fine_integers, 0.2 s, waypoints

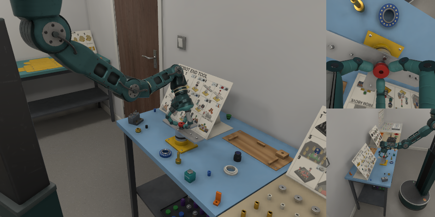R 545 -181 951, 0 0 -100, 51 86 0, 34, tips 0 -25 136, 23 13 135, -21 12 136. Base. Camera -353 -639 1529, 76 47 -44, 52 -85 -2
54491,-18144,95102,8273,30282,57,3403,0,-2523,13567,2250,1299,13530,-2142,1237,13578,0,0,0

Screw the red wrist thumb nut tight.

54368,-18077,95093,976,31386,65,3508,0,-2604,13568,2245,1296,13630,-2211,1319,13574,-1,0,0
